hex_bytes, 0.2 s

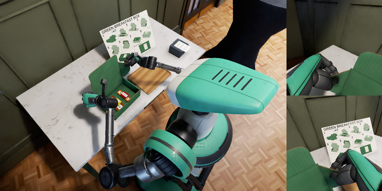R -86 875 788, -71 71 -2, -8 -5 100, 0, tips 15 38 124, 21 51 125, 4 51 125, -13 52 122, -28 49 109. L -272 874 556, -16 71 69, 98 6 17, 0, tips 15 -37 124, 21 -51 124, 4 -51 125, -13 -51 122, -27 -49 109. Base. Camera 1864, 3 85 53, 100 -3 0

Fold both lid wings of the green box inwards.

80F7A08057D57F79BEFFF80080080080080080080080080080080080080080080080586380B84680C645FFF800800800800800800800800800800800800800800800800800800
